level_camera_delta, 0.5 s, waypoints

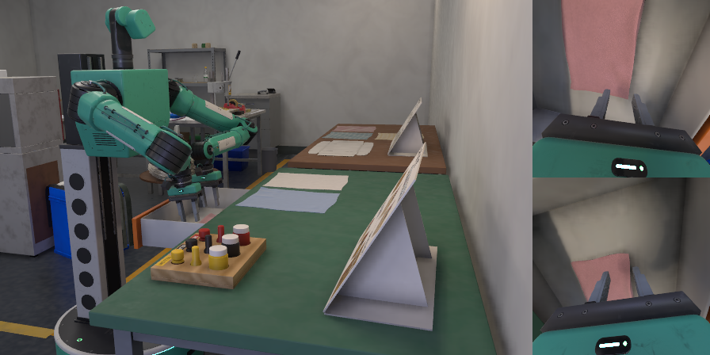R -277 522 1686, 15 99 -5, -95 16 28, 42. L -224 521 1876, 14 99 -5, -94 15 30, 41. Base. Camera 1250, 0 22 98, 100 2 0

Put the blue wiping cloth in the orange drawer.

R508442498504500514502 L508443498505500514504 B500500500
